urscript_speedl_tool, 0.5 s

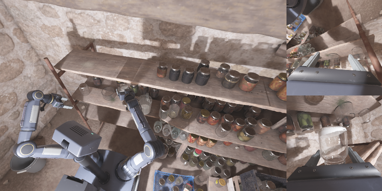R -156 776 744, -40 26 88, -91 -18 -36, 88. L -576 822 640, 44 82 37, -65 0 76, 95. Camera 995, 0 75 66, 100 0 0

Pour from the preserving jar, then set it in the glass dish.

speedl(in_tool([0.022, 0.101, 0.186, 0.01, 0.01, -0.31]), a=5) # right
rq_move(75) # right
speedl(in_tool([0.000, 0.001, 0.000, 0.00, 0.00, 0.00]), a=5) # left
rq_move(34) # left
